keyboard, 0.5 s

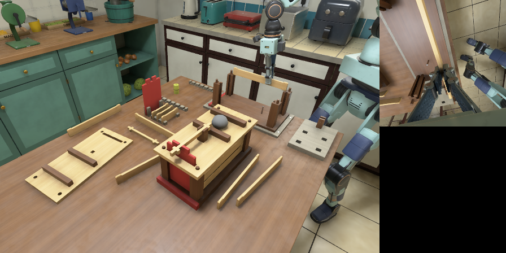R 357 459 967, 11 99 -9, 63 0 78, 7. Base. Camera 625, 0 60 80, 100 0 0

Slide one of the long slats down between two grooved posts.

> f43 x7
